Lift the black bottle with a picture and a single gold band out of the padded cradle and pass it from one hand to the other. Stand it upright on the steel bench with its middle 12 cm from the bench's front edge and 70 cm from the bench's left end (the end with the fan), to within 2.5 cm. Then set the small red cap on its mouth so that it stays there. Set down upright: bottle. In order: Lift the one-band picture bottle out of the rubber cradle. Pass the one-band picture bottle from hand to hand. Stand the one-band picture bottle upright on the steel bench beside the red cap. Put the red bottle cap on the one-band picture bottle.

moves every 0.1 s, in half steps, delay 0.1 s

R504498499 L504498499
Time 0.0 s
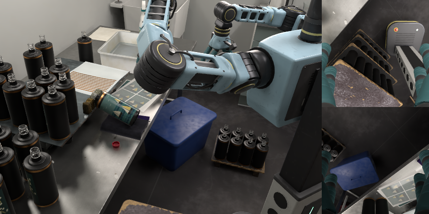C535 R566641537500600500412500453112t519434631i519566631m481566631r481434631e639596557 L504615475500600500588500547112t519566631i519434631m481434631r481566631e505577401

R500498500502496502500 L501498504500496500500
R492494503505492505500 L496498511502490502500e497492509
R483490509510486511500 L485498522502480502500e498478516
R475486512513480516500 L479498534505472503500e500466524
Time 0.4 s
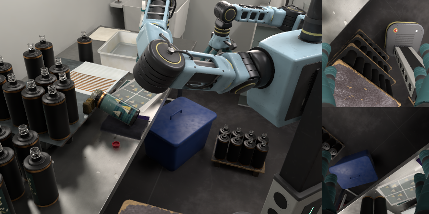C535 R564640537498600502413499450112t519434631i519566631m481566631r481434631e639595556 L503615477500600501586500551112t519566631i519434631m481434631r481566631e505576402

R468482515515474520500 L472496545505464503500
R465480520518470524500 L469494551505458505500
R461480520520468525500 L466494554505456505500
R459480522520466525500 L464494556507454507500e497458547
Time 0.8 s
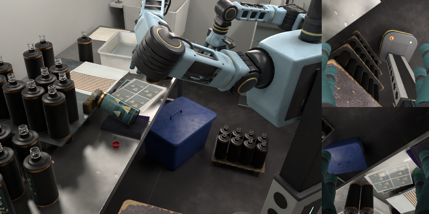C535 R558637541485598510423495436112t519434631i519566631m481566631r481434631e639594556 L498615485498600502572500569112t519566631i519434631m481434631r481566631e505569408

R459480520522466525500 L464494558507454507500e497462549
R459478522522466527500 L464494558507454507500
R459478520520466527500 L465494560507456507500
R459478522520466527500 L463494562507458507500
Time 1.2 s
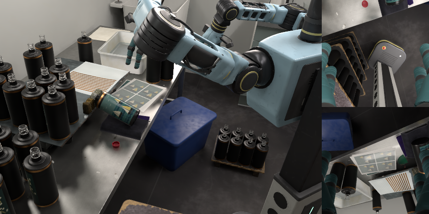C535 R550634545468593518438494422112t519434631i519566631m481566631r481434631e640593557 L491614495494600503552500585112t519566631i519434631m481434631r481566631e505562417

R459478522520468527500 L458494567507462507500
R457478525521470529500 L451494576507468509500
R453478525519470532500 L444492587508476511500
R450476528517472534500 L438492596506486513500
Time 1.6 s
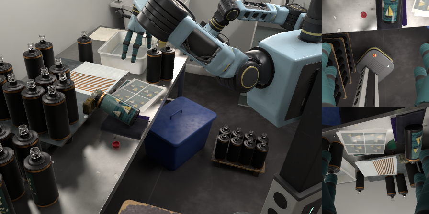C535 R542630549451585520454495411112t519434631i519566631m481566631r481434631e642595558 L483614507489599504534500594112t519566631i519434631m481434631r481566631e506555430

R448476530516474536500 L436492601504492514500e496502608
R446474530516476538500 L438492598504496514500e490524605
R444476531516476540500 L448494585504496512500e487534589
R444474531516476540500 L458496567506498511500e489534573
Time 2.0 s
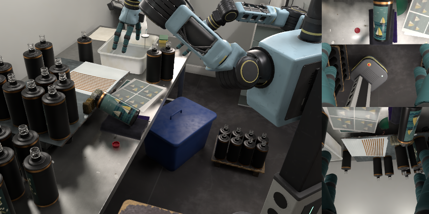C535 R532626554432571519469496405112t519434631i519566631m481566631r481434631e644598558 L472613524483598505530501595112t519566631i519434631m481434631r481566631e505557447

R446474530514478538500 L472496543503498508500e493526548
R452476528514480536500 L487496522
R457478523511482533500
R466484517510486527500
